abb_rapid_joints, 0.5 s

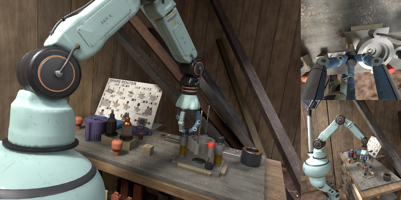R joints 41 34 98 7 41 97, 379 -344 144, 1 -1 -100, -80 -60 0, 20, tips 0 -17 144, 16 9 144, -16 9 144. Torso joints 278. Base. Camera -543 -317 422, 97 13 -18, 15 -98 9
MoveAbsJ [40.9,34.1,98.0,7.3,41.5,97.2], vmax, fine, tool0;
g_MoveTo 19.8;
Set_thumb [0.0,-16.8,143.7];
Set_index [15.8,9.2,144.4];
Set_middle [-16.0,9.4,144.0];
Set_torso [277.6];
Set_base [0.0,0.0,0.0];

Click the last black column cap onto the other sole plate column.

MoveAbsJ [40.9,33.5,98.3,7.3,42.1,97.1], vmax, fine, tool0;
Set_thumb [0.0,10.4,126.2];
Set_index [-19.8,-11.0,115.0];
Set_middle [19.1,-10.8,115.7];
